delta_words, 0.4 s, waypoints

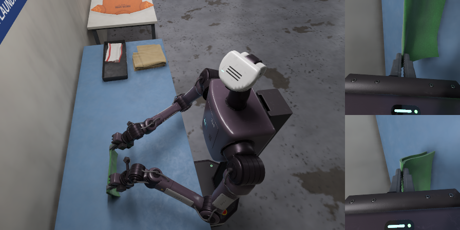R -333 976 512, -74 67 -8, 67 74 8, 4. L -307 978 298, -73 67 -9, 67 74 8, 5. Base. Camera 1105, 0 80 60, 100 0 0

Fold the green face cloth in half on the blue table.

R right 0 tipaway 0 close 4 L right 0 tipaway 0 close 1 B500500500
